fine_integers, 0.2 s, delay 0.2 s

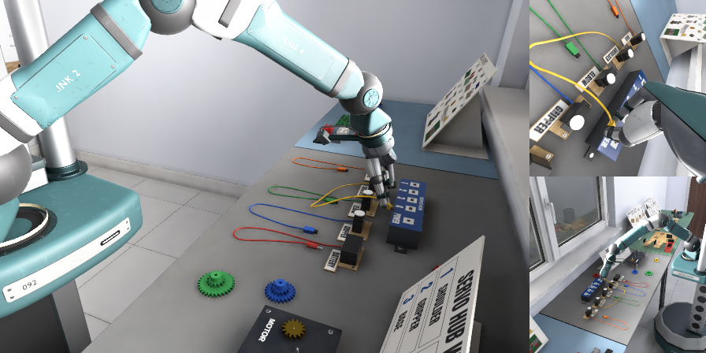R 501 501 74, 36 -27 -89, 3 96 -28, 2, tips 16 35 125, 16 59 127, 7 45 64. Base. Camera 636 -205 452, -46 77 -44, 86 52 1
50129,50078,7383,-292,27463,-3989,183,1596,3493,12462,1554,5868,12652,669,4485,6380,0,0,0

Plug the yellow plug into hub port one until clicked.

49084,51879,5788,-2695,28050,-6741,0,1724,4921,12005,1768,4420,12157,668,4534,6338,-1,1,1
